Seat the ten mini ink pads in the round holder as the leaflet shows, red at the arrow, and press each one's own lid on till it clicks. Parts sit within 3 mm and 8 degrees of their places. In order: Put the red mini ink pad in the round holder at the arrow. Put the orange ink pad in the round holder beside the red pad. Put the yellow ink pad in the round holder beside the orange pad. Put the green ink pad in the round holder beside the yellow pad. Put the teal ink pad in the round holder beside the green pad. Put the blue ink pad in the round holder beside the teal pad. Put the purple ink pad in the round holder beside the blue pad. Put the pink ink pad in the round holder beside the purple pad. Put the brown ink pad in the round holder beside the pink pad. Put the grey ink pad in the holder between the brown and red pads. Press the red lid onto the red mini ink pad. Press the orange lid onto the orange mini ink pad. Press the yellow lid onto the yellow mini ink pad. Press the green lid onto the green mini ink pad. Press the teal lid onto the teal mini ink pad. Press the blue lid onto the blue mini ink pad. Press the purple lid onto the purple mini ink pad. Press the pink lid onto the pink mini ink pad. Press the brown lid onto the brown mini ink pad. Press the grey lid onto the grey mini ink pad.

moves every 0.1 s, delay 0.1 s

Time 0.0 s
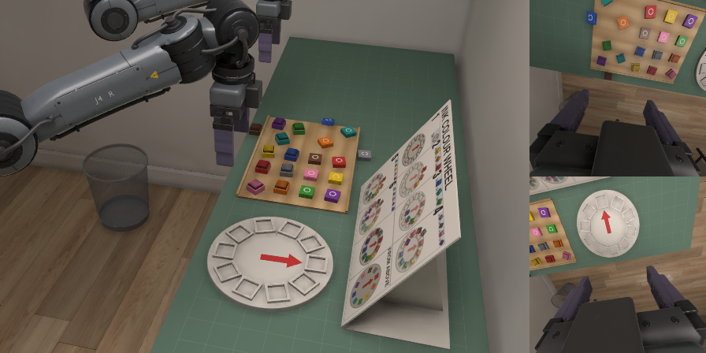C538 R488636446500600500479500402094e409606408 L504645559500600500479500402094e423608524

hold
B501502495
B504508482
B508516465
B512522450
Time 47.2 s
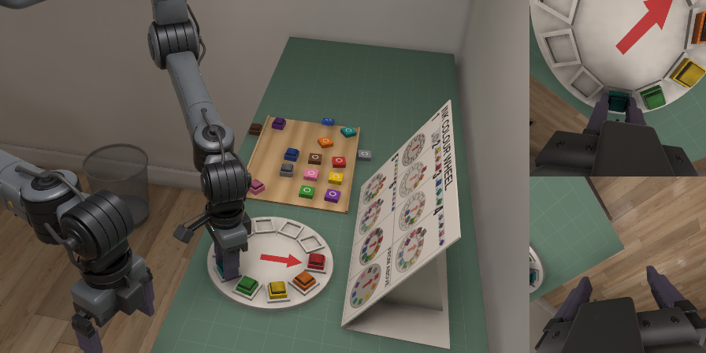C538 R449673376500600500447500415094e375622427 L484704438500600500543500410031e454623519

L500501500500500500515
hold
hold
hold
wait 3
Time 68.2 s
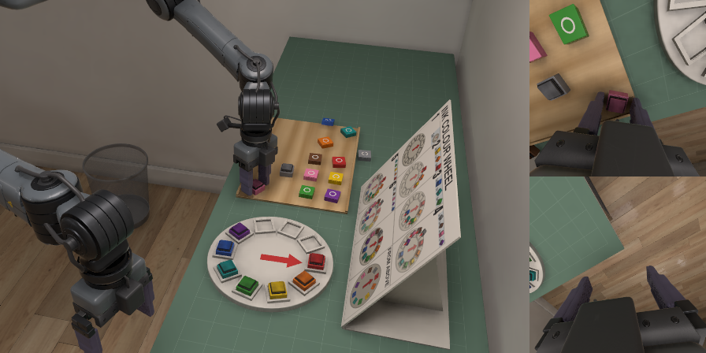C538 R449673376500600500447500415094e375622427 L497706505500600500430500428046e447613564

L500500501500500500474
hold
hold
hold
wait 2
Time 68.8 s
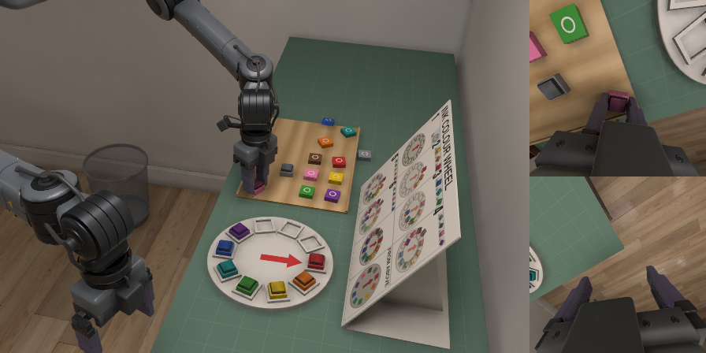C538 R449673376500600500447500415094e375622427 L497706505500600500430500428031e447613564

hold
hold
L500491499
L501481498500502500500
L502475489500508500500
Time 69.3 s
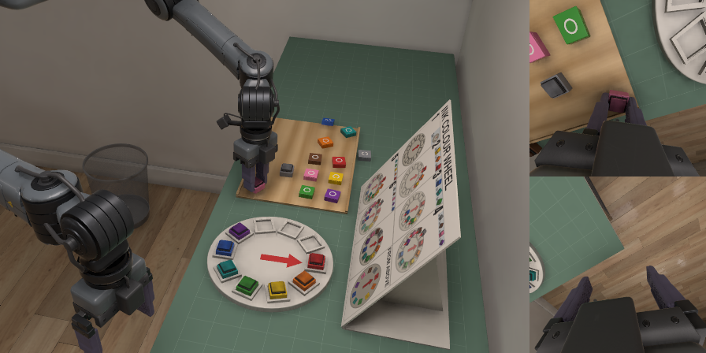C538 R449673376500600500447500415094e375622427 L497702505500600499429500429031e445613563

L503474479501515500500
L505481467501518500500
L506490459500519501500
L506497456500519501500
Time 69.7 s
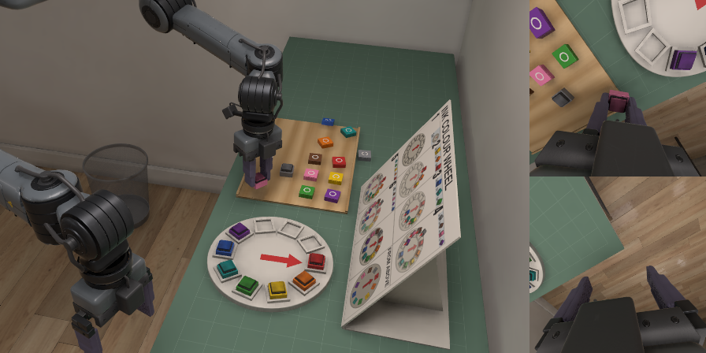C538 R449673376500600500447500415094e375622427 L499693492500600500414500449031e447619551

L506501456500519500500
L506506461500519500500
L505510467500518500500
L503512479500515500500
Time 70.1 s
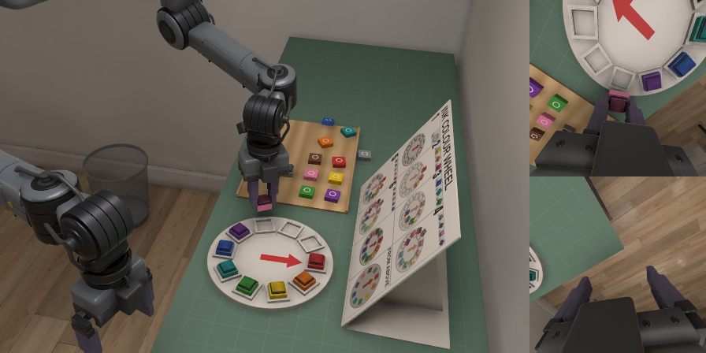C538 R449673376500600500447500415094e375622427 L502696475500600501403500476031e460621541

L501512490499512500500
L500508497
hold
L500500499500500500500
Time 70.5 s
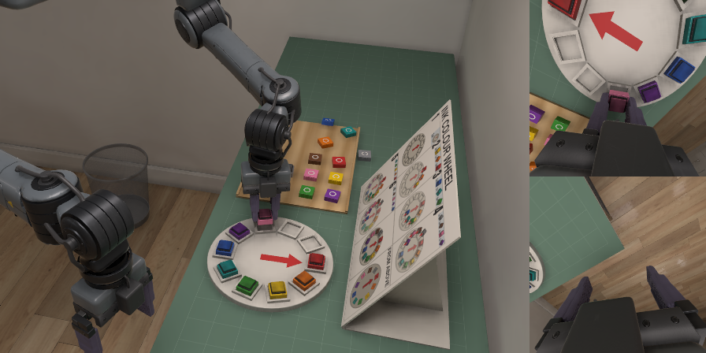C538 R449673376500600500447500415094e375622427 L502699472500600500401500486031e466620542

L500500500
L500501500
L499505500
L500510500
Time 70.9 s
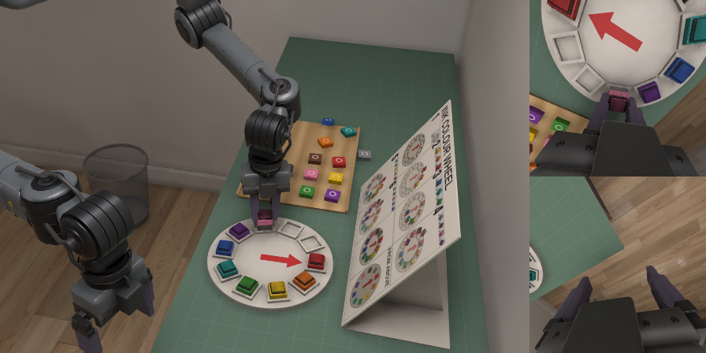C538 R449673376500600500447500415094e375622427 L502700472500600500401500486031e467620542

L500510500
L501507500
L500506501
L500505501
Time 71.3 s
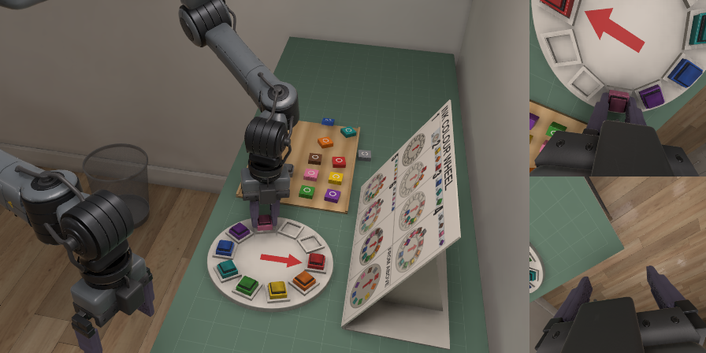C538 R449673376500600500447500415094e375622427 L502704472500600500401500486031e469619543

hold
hold
L500501500500500500515
hold
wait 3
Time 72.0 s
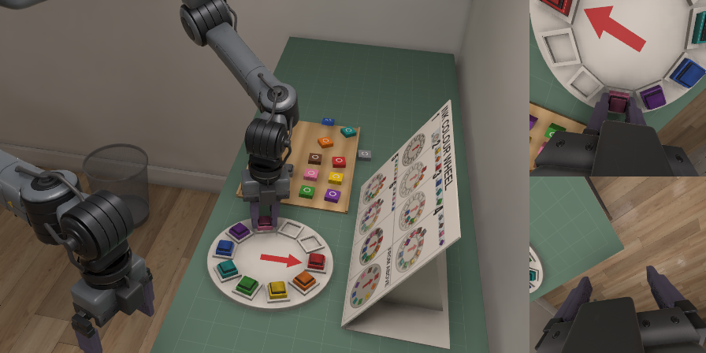C538 R449673376500600500447500415094e375622427 L502704472500600500401500487037e469619543

hold
hold
hold
L499488501
L499478505500499500500
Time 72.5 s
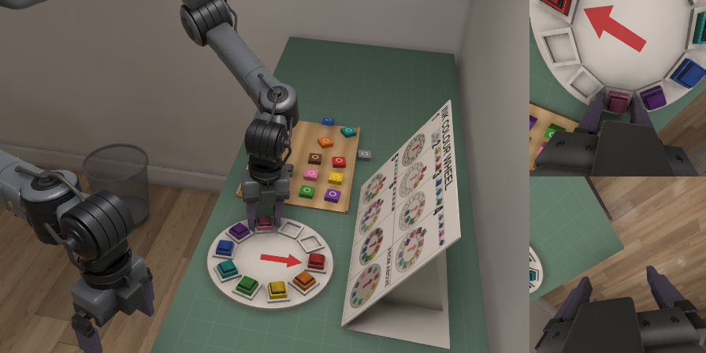C538 R449673376500600500447500415094e375622427 L502704472500600500401500487046e468619543

L499479522500492500500
L498485541500485500500
L497491552501482500500
L497496555501481500500
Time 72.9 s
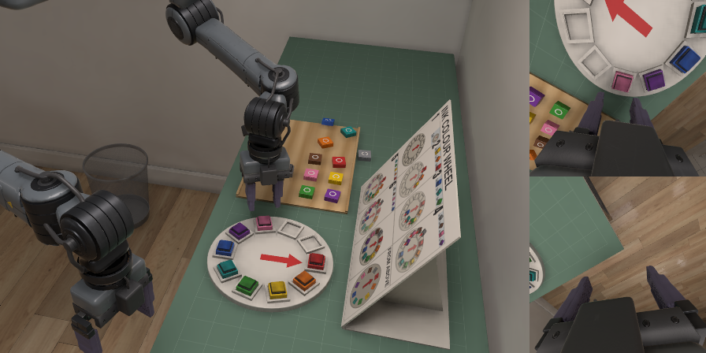C538 R449673376500600500447500415094e375622427 L501696484500600499404500472046e456619551

L497499555500481500500e479485538
L497501556500481500500
L497501556500482500500
L497500555500482500500
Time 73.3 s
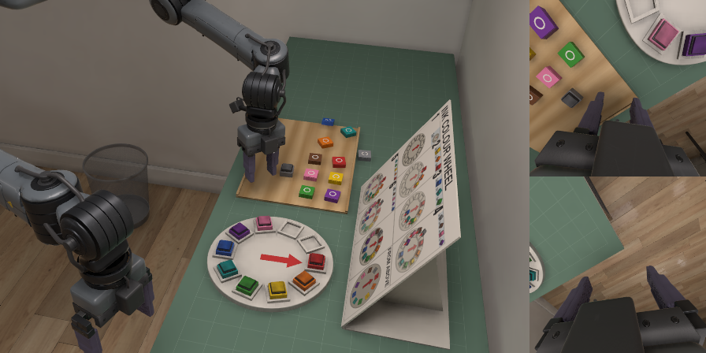C538 R449673376500600500447500415094e375622427 L500695509500600500416500445046e446611567

L497500555500481500500
L497500555500481500500
L498500555501481500500
L497500555501482500500
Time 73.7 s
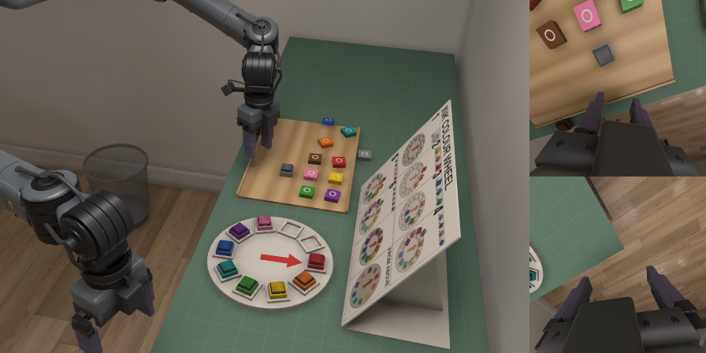C538 R449673376500600500447500415094e375622427 L498695533500600500435500424046e437603577

L497500555500482500500
L497501555500481500500
L497503550500481500500
L497504544500482500500
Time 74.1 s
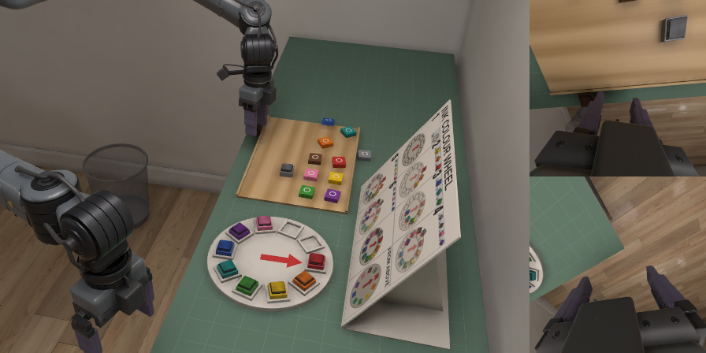C538 R449673376500600500447500415094e375622427 L497695557500600500460500409046e430597582

L498506532501485500500
L499507520501488500500
L500505509
L500502503500498500500
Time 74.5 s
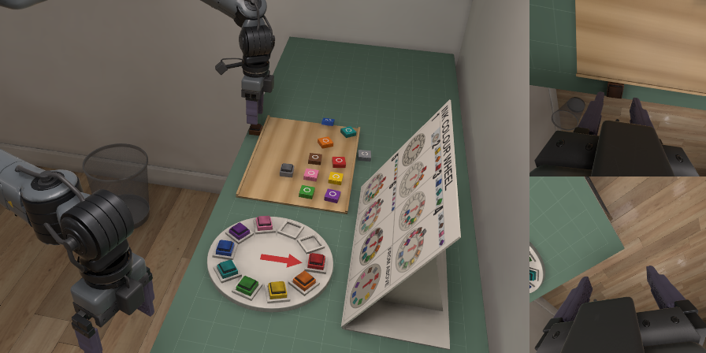C538 R449673376500600500447500415094e375622427 L496698569500600500480500402046e428596581

hold
hold
hold
hold
L500512500
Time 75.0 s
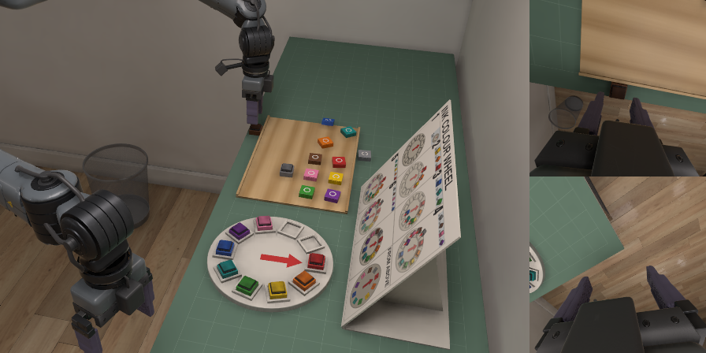C538 R449673376500600500447500415094e375622427 L496698570500600500480500402046e428596581

L500523500
L500522499
L500515500
L500507500
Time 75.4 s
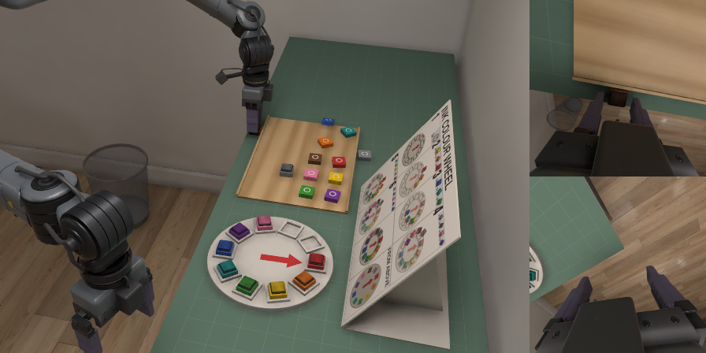C538 R449673376500600500447500415094e375622427 L496706570499600500480500402046e430599579

hold
hold
L499500501500500500474
hold
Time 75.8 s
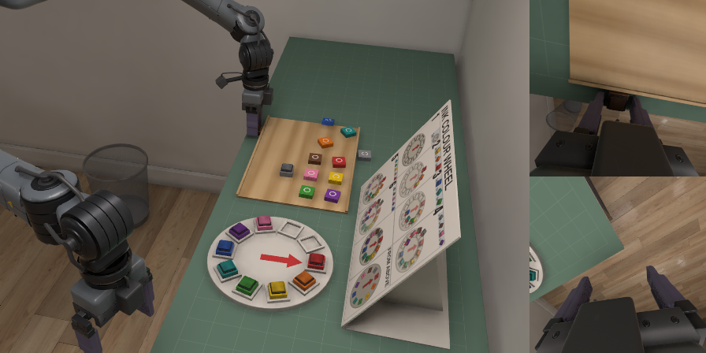C538 R449673376500600500447500415094e375622427 L496707570500600500480500402046e430599579

L500500500
hold
hold
hold
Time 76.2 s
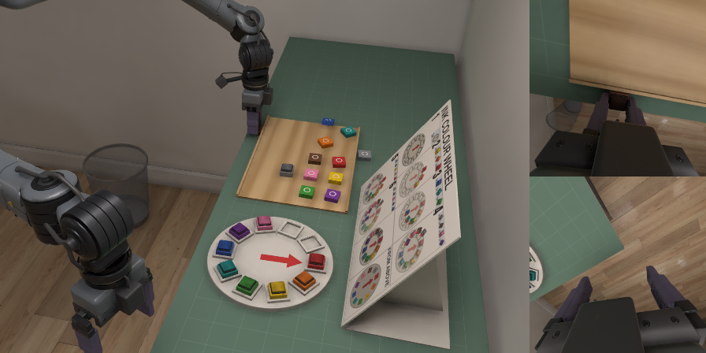C538 R449673376500600500447500415094e375622427 L496707570500600500480500402031e430599579

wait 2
L500489500
L501478498
L503471486500502500500
L505470471500503500500
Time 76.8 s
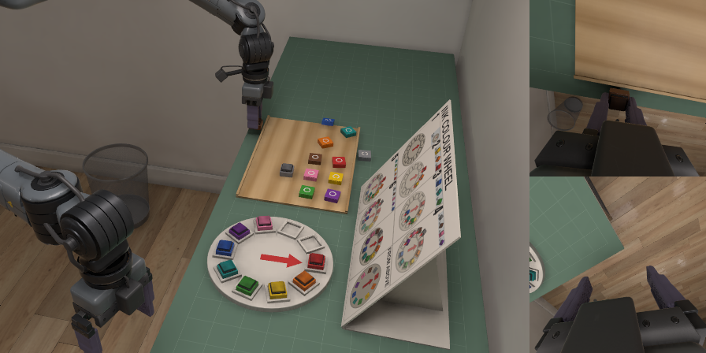C538 R449673376500600500447500415094e375622427 L496699567500600500479500402031e428597580

L507479458500504500500e504510490
L509490451500504500500
L510497447500504500500
L511499446500504500500
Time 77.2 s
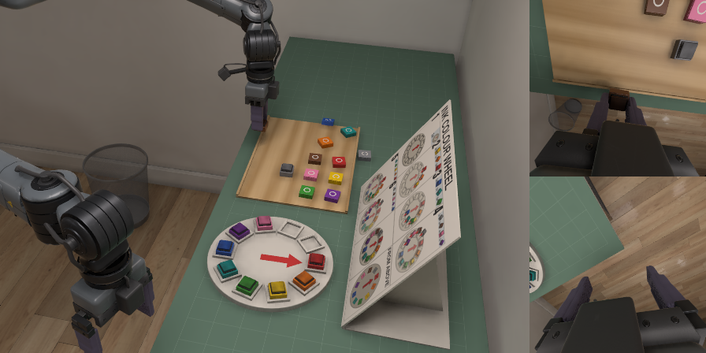C538 R449673376500600500447500415094e375622427 L500693547500600501473501404031e432603575

L511500446499504501500
L510500447499504501500
L510500447500504500500
L510500447500505500500
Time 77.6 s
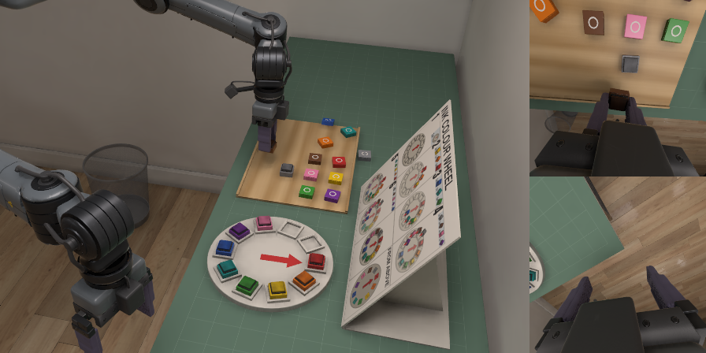C538 R449673376500600500447500415094e375622427 L505693524500600500468500405031e441612564

L509500447500504500500
L510500448500504500500
L510500447500504500500
L510500447500504500500
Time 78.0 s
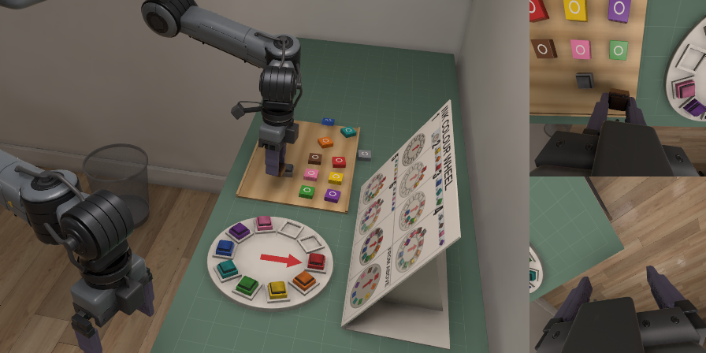C538 R449673376500600500447500415094e375622427 L510693500500600500461500408031e450619548

L510501447500504500500
L510502448499504500500
L509505453499504500500
L507509459500504500500
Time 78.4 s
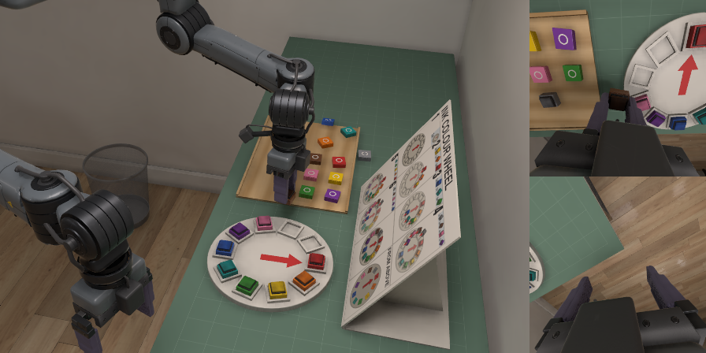C538 R449673376500600500447500415094e375622427 L514694478499600500456500410031e460622536

L505512472500503500500
L503513485499502499500
L501509495
L500503500500501500500
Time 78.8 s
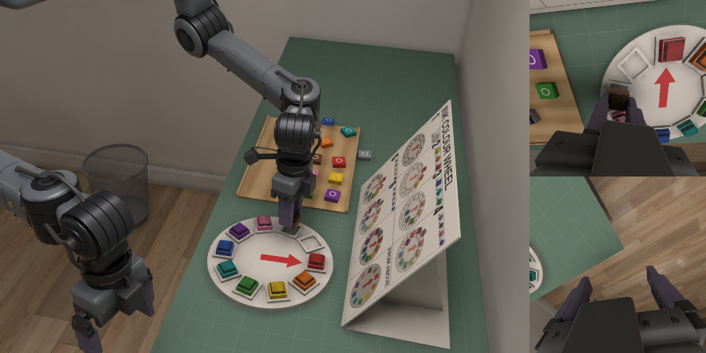C538 R449673376500600500447500415094e375622427 L516699469500600500453500412031e468621534

hold
hold
L500505500
L500510500
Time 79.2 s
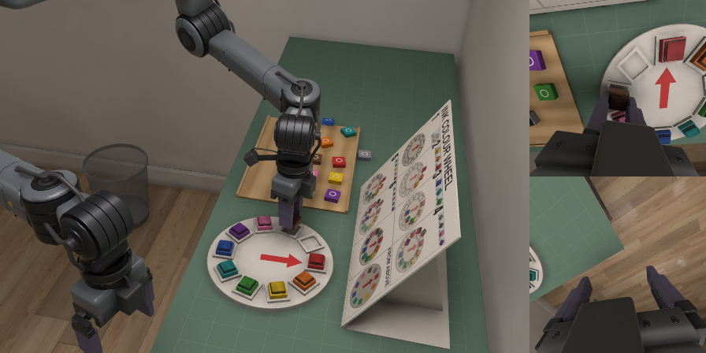C538 R449673376500600500447500415094e375622427 L516700469500600500452500412031e469621534

L500510500
L500507500
L500505500
L500505500
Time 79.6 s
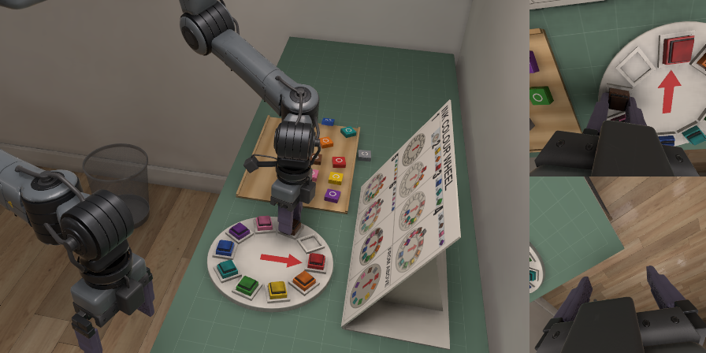C538 R449673376500600500447500415094e375622427 L516703469500600500452500412031e470620535

hold
hold
L500506500
hold
L500507500
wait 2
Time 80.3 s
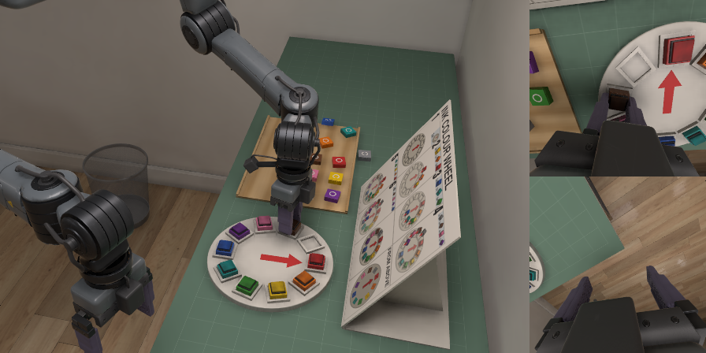C538 R449673376500600500447500415094e375622427 L516703469500600500452500412031e470620535

L500504500500500501515
L500501500
hold
L500501500
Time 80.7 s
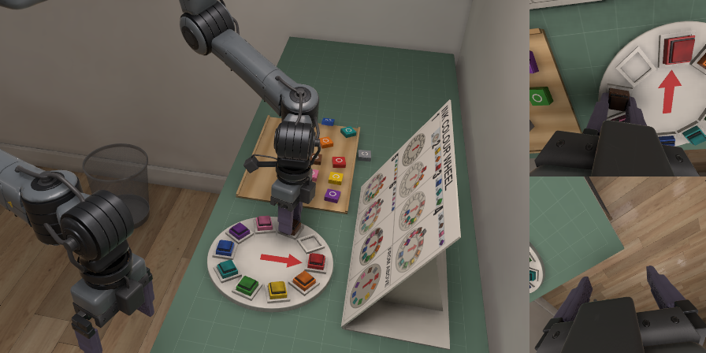C538 R449673376500600500447500415094e375622427 L516703469500600500452500412037e470620535

L500500500
hold
hold
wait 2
L500491500
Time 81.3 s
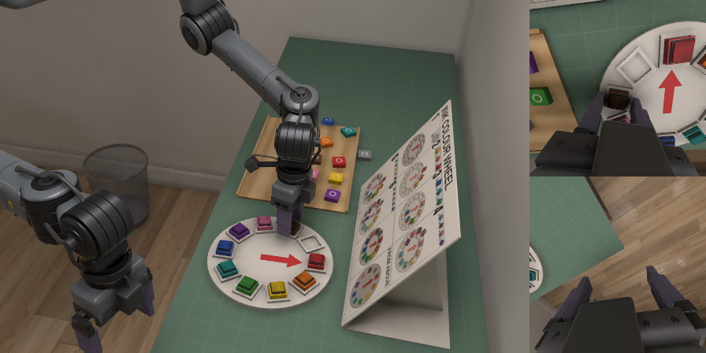C538 R449673376500600500447500415094e375622427 L516703469500600500452500412046e470620535

L500481504500499500500
L500481518500496500500
L500486534500494500500
L500492544500493500500
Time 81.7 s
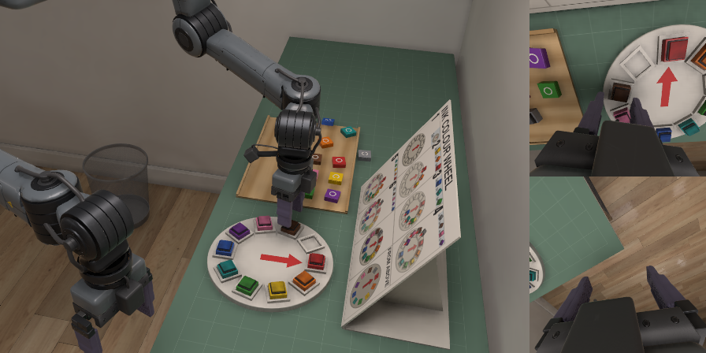C538 R449673376500600500447500415094e375622427 L516697474500600499456499410046e462621536

L501497547501492500500e484498523
L502500548501492500500
L502500548500493500500
L500501548500493500500
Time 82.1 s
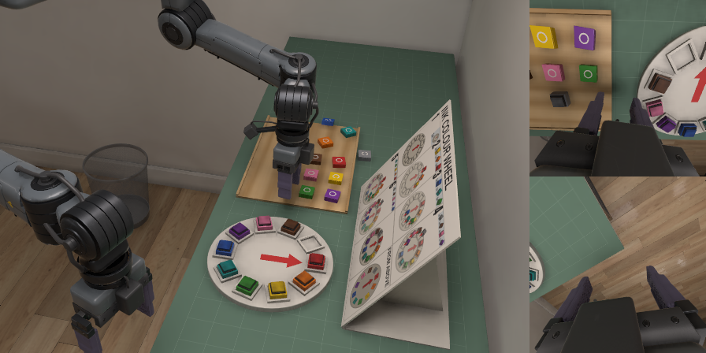C538 R449673376500600500447500415094e375622427 L516695495500600500466500406046e455620547

L500501547500492500500
L501502543500492500500
L501503538501493500500
L501505528501494500500
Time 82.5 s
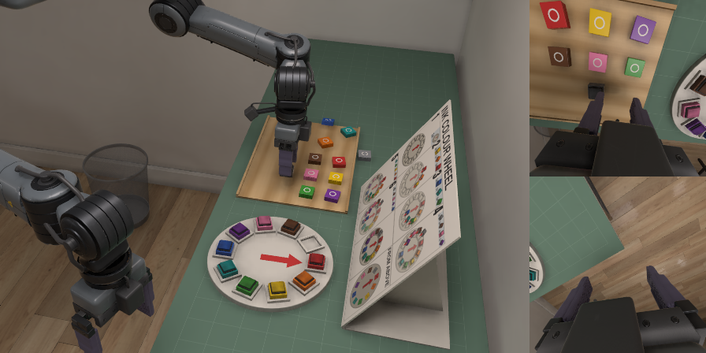C538 R449673376500600500447500415094e375622427 L516696515500600500477500403046e450617556

L500506518500495500500
L500504509
hold
hold
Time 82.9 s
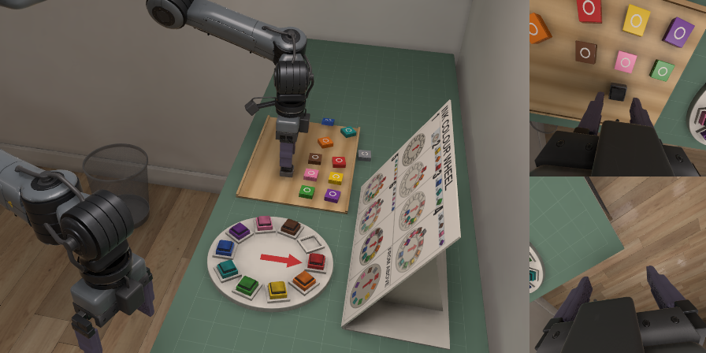C538 R449673376500600500447500415094e375622427 L516697522500600500483500401046e449615559

hold
L500510499
L501520499
L500520500
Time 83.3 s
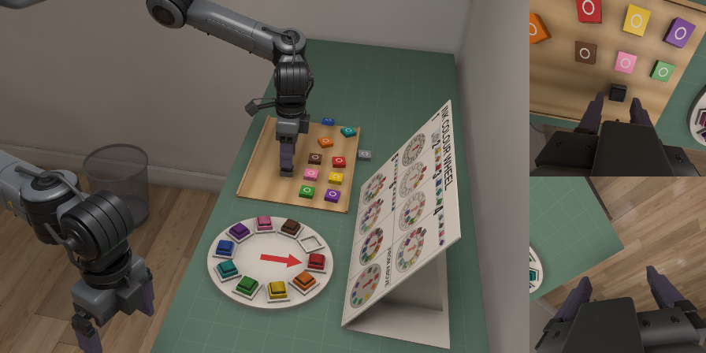C538 R449673376500600500447500415094e375622427 L516701522500600500483500401046e450615560

L501514500
L500507500
L500502500
hold
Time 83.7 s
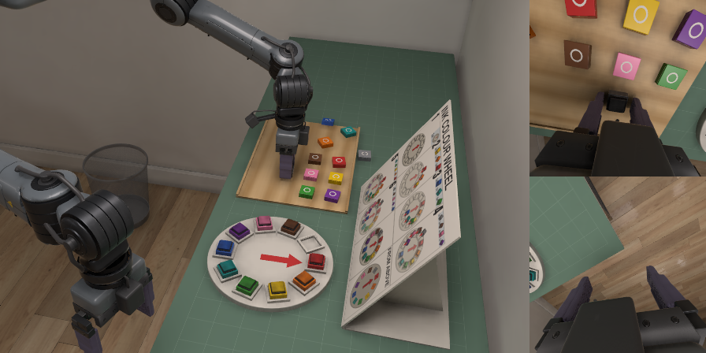C538 R449673376500600500447500415094e375622427 L516706522500600500483500401046e451615561

L500500500500500500474
L500500500
hold
hold
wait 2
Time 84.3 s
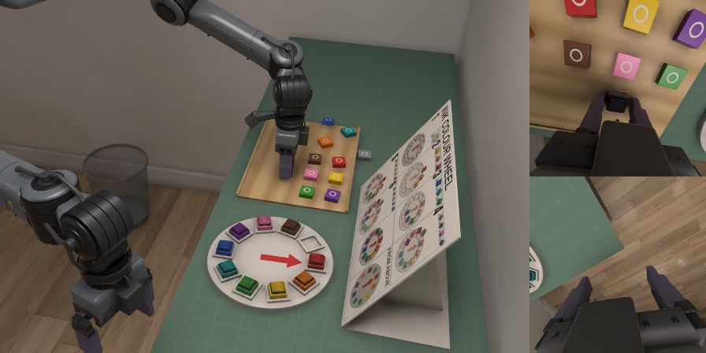C538 R449673376500600500447500415094e375622427 L516706522500600500483500401032e451615561

hold
hold
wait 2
L500489500
L501479497500501500500
